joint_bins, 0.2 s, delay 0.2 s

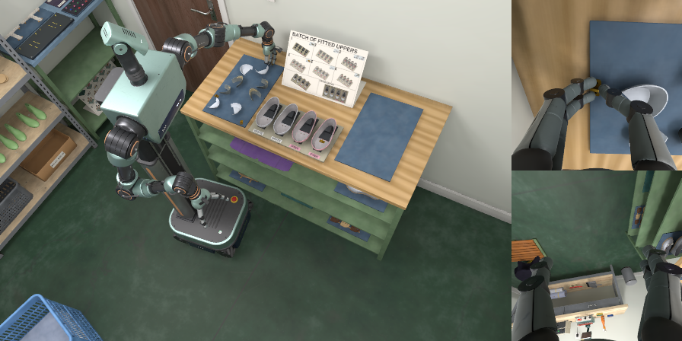R joints -21 9 140 7 -97 -67, 361 -254 166, 37 0 -93, 26 96 10, 126, tips 0 -75 146, 12 74 147, -12 74 147. L joints -4 60 38 74 -64 30, 249 750 26, 0 0 -100, -18 -98 0, 3, tips 0 11 146, 12 -9 147, -12 -9 147. Torso joints 876. Base. Camera 977 -771 1726, -28 42 -86, 93 35 -14

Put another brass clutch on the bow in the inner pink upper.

128 129 128 129 128 129 255 128 128 128 128 128 128 128 128 128 117 133 139 136 128 134 0 128 128 128 128 128 128 128 128 128 128 128 128 128
